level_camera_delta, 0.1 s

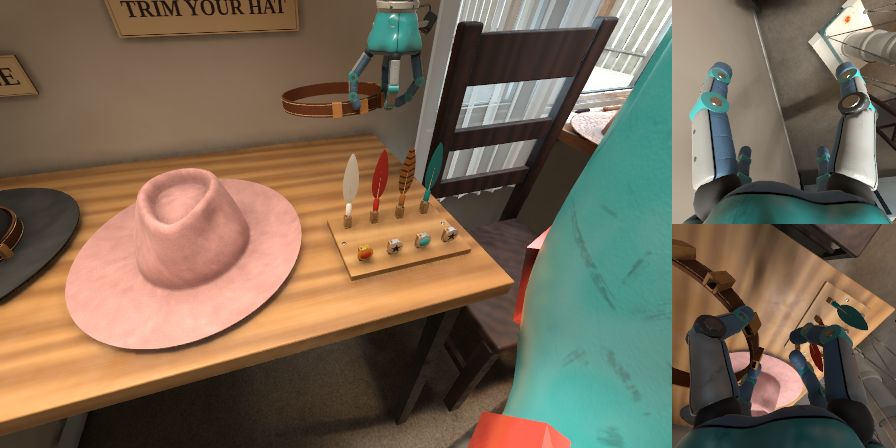R 87 163 512, 1 100 0, -3 0 -100, 54, tips 0 -49 123, 17 0 118, 0 18 118, -50 0 123. L -487 -63 -215, 0 100 0, 65 0 76, 126, tips 0 73 123, 73 0 123, 0 -73 123, -73 0 123. Base. Head -50 40. Camera 352, 0 65 76, 100 0 0

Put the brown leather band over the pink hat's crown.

R457501458499509500485t500519497i500500500m500500500r528500495 L500500500 B500500500 E500500
